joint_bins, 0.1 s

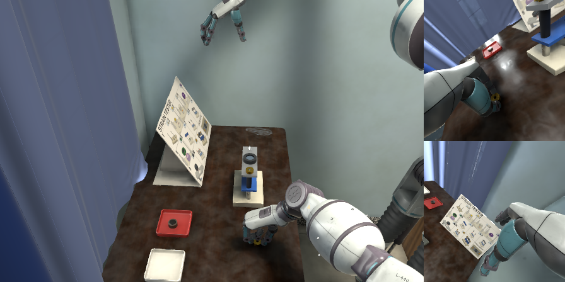R joints -4 146 -36 109 33 17 101, 529 -626 469, 0 0 -100, 100 0 0, 119, tips 21 -14 152, 30 130 154, 6 130 155. L joints 56 33 -89 109 11 -67 75, 537 -24 21, 1 -1 -100, -97 25 -2, 9, tips 21 -37 153, 24 -78 155, 9 -54 88. Torso joints 561. Base. Camera 786 710 976, -12 -80 -59, -99 16 -2

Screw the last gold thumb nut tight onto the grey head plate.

128 128 128 128 128 128 128 255 128 128 128 128 128 128 128 128 128 129 129 129 131 130 126 127 0 128 128 128 128 128 128 128 128 127 128 128 128 128
